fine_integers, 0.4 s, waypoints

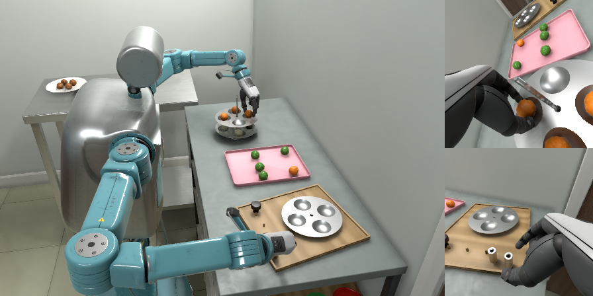R 430 -407 80, 0 62 -79, 100 0 0, 26, tips 15 18 124, 15 75 126, 6 43 75. L 532 286 96, 0 0 -100, -50 87 0, 18, tips 15 -24 124, 15 -69 125, 7 -44 64. Base. Camera 211 -1045 793, 13 83 -54, 99 -16 -2
42974,-40683,8017,-18392,-18376,-6354,2607,1524,1811,12416,1506,7508,12566,643,4329,7456,53173,28636,9563,-8085,30350,48,1764,1505,-2388,12439,1514,-6878,12548,653,-4426,6440,0,0,0

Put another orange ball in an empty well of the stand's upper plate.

42972,-40683,8017,-18391,-18378,-6355,2622,1507,1842,12414,1504,7517,12568,643,4335,7415,53554,27190,12529,-8486,30244,50,2825,1500,-1520,12432,1525,-7831,12530,653,-4326,6940,0,0,0
